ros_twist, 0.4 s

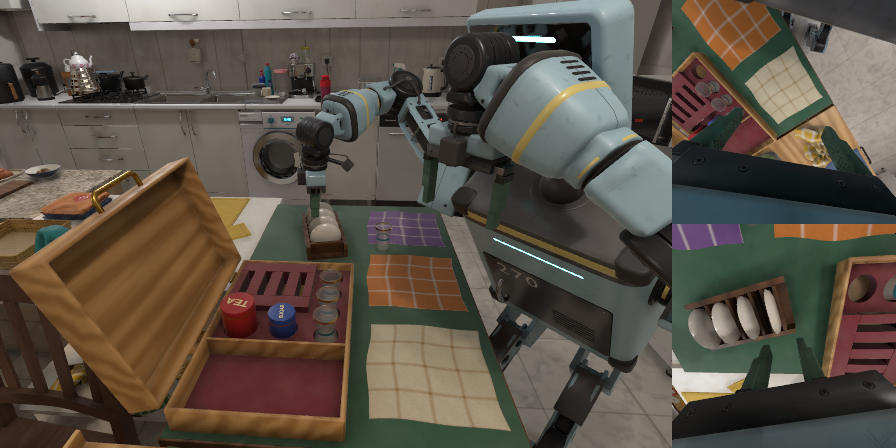R 336 -515 955, 0 -8 -100, 49 87 -7, 35. L 361 -57 1137, 0 0 -100, 0 100 0, 110. Base. Camera 827 260 1386, -52 -72 -46, -81 59 -1

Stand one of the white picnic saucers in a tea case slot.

right_twist: {linear: {x: -0.059, y: -0.007, z: -0.037}, angular: {x: 0.13, y: -0.01, z: 0.07}}
right_gripper: {position: 0.035}
left_twist: {linear: {x: 0.000, y: 0.000, z: 0.000}, angular: {x: 0.00, y: 0.00, z: 0.00}}
left_gripper: {position: 0.110}
cmd_vel: {linear: {x: 0.000, y: 0.000}, angular: {z: 0.000}}
